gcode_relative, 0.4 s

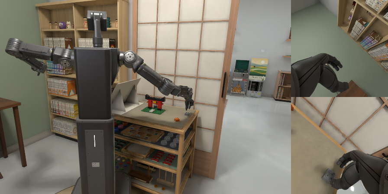R 304 -704 74, 0 0 -100, 83 -56 0, 41, tips 13 12 104, 20 66 105, 5 66 106, -9 34 55, -18 32 50. L 440 599 346, 54 45 -71, -54 -45 -71, 41, tips 13 -12 104, 20 -66 105, 5 -66 105, -8 -33 55, -18 -33 50. Base. Camera -1232 -242 578, 97 -6 -25, -5 -100 3

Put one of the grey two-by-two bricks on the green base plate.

T1 G91 G1 X-0.8 Y0.6 Z-31.0 A0.0 B0.0 C0.0 S41.0
T2 G91 G1 X0.0 Y0.0 Z0.0 A0.0 B0.0 C0.0 S41.2
